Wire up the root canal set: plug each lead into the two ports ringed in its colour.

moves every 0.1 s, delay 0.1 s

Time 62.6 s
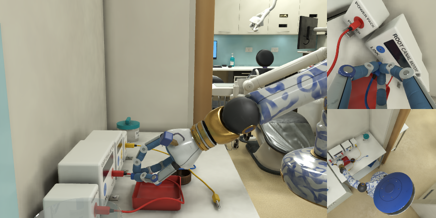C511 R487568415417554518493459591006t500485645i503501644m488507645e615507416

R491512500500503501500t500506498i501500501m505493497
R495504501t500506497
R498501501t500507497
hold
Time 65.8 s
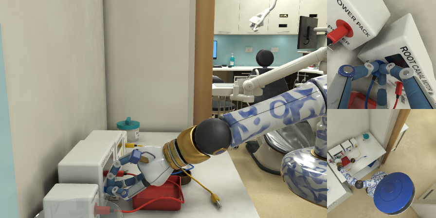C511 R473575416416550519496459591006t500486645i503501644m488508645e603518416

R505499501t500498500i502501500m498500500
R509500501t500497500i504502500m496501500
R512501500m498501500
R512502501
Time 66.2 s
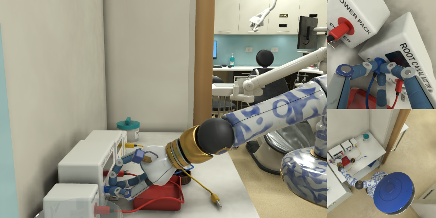C511 R475575416416550519496459591011t500482645i505503644m486508646e605518415

R508502500i502501501
Rt500499501i508505502m499501501
Rt500500501i509506502
Rt500499501i508505502m498501501
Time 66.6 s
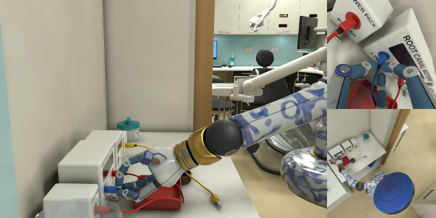C511 R479575416416550519496459591016t500481645i509505645m484509646e608517414

R500499500t500497501i507504501m497502500
R503496501501499500500t500496500i506503500m496502500
R506492501501497499500t500496500i504502500
R510489503500494499500t500498500
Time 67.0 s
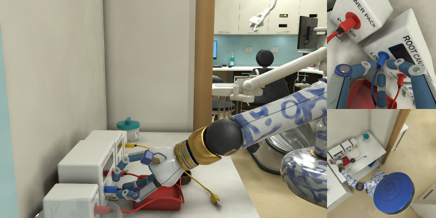C511 R479575416416550519496458591027t500478646i518511646m481511646e609516414

R513490506500490498500
R515493508500486498500
R515497510500483498500
R515499510500482497500
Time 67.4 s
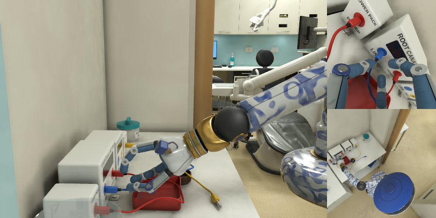C511 R485571418415552507482458589031t500476646i520512646m480512646e611503419

R516499510500482497500e487459538
R516499510501481497500e485464541
R515500510501481497500e483468544
R515499510500481497500e483472545
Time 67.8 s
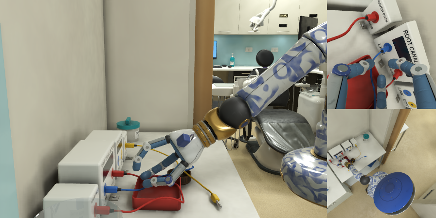C511 R492571421418555484457458580031t500476646i520512646m480512646e607486434

R515499510501481497500e484478543
R515499510501481497500e486483541
R514499511501481497500e487487537
R514499511501481497500
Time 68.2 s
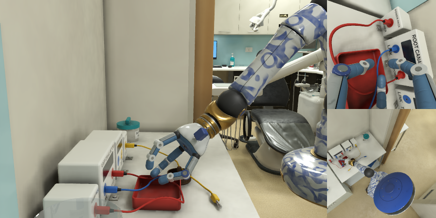C511 R499570425427558463435459564031t500476646i520512646m480512646e601476452

R514500511502481497500
R513501511502481498500
R514500511502481498500
R514501511502481498500
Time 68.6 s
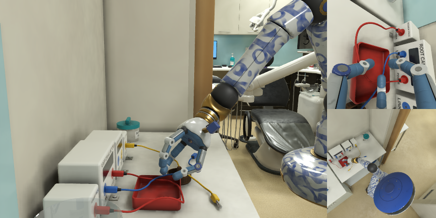C511 R506570428442560445419460542031t500476646i520512646m480512646e598472464

R513501511502481498500
R513501511503481498500
R513501511503482498500
R513500511503482498500
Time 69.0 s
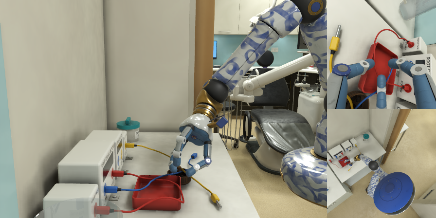C511 R513570431461563433409461516031t500476646i520512646m480512646e595472469

R513500510503481499500e491506501
R513500509503481499500
R513500509503481499500
R513500509502481499500
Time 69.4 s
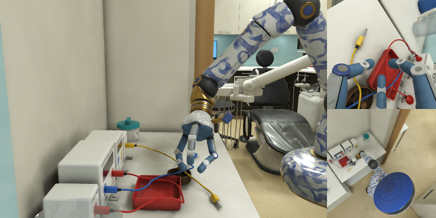C511 R520570435481567428408462489031t500476646i520512646m480512646e592474470

R514500509502482500500
R513500508502483500500
R511500506502485500500
R508500504502489500500
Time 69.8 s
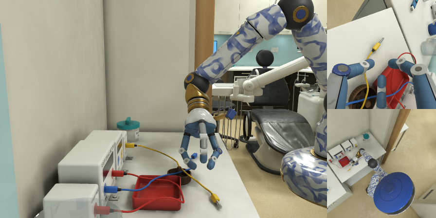C511 R527570439501569428414463463031t500476646i520512646m480512646e589476472

R505499503501493500500
hold
R501500500
hold
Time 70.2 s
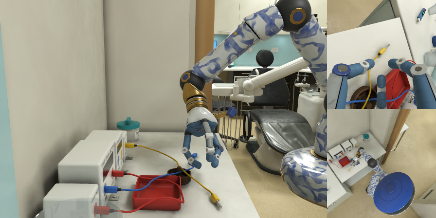C511 R529570441510570430419464453031t500476646i520512646m480512646e588477472

R500500500
R500501499
R501503494
R502507487500499500500
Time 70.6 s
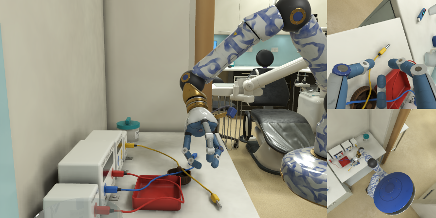C511 R530570440510570430419464453031t500476646i520512646m480512646e588477472

R502513478
R503517471t500502500i499499500m501499500
R503518472500500500500t500504499i496498499m505497498
R503519477t500502500i499500500m501499500
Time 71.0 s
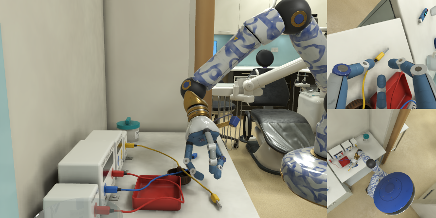C511 R530575431511570430420464452031t500476646i520511646m480512646e586479468

R502517486500500500500t500504499i495497498m506497498
R502515491t500499501i501501501m499501501
R501510495
R500507498
